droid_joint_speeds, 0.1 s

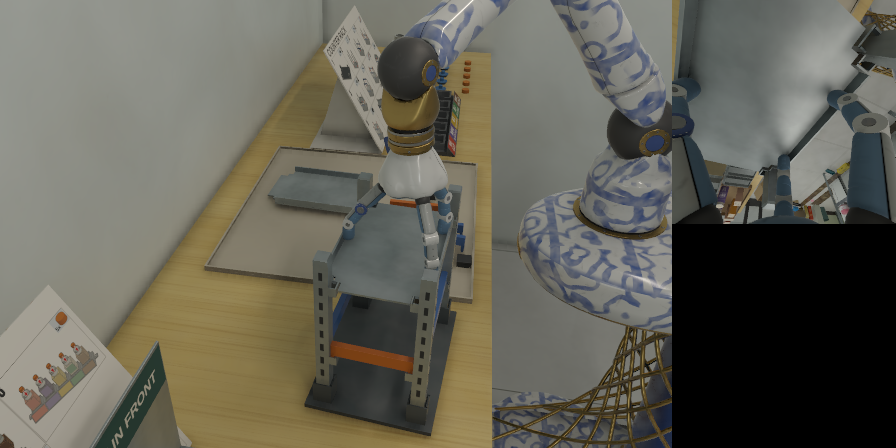R joints -8 31 44 91 -17 70 -120, 406 313 234, -10 2 -99, -99 10 10, 133, tips 0 -97 136, 56 30 150, -56 32 150. Torso joints 589. Base. Camera 367 1050 749, 17 -82 -55, -98 -20 0

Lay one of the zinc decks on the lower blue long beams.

[-0.02, 0.06, -0.03, 0.06, -0.04, -0.11, 0.02, 0.00, 0.000, 0.000, 0.000, 0.000, 0.000, 0.000, 0.000, 0.000, 0.000, -0.001, 0.000, 0.000, 0.00]
